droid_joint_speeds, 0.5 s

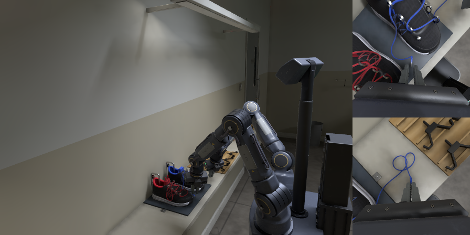R joints 6 38 34 115 -76 63 115, 459 -146 32, 31 -26 -91, -64 -77 0, 2. L joints -30 29 -20 111 1 32 -44, 456 94 47, 19 -22 -96, -80 -60 -2, 12. Torso joints 471. Base. Camera -37 1133 719, 48 -85 -23, -87 -48 -4

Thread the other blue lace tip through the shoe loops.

[-0.06, -0.05, 0.18, -0.01, 0.04, 0.10, -0.58, 1.00, 0.18, -0.23, 0.16, 0.01, 0.05, 0.08, -0.37, 0.89, 0.001, 0.000, 0.000, 0.000]
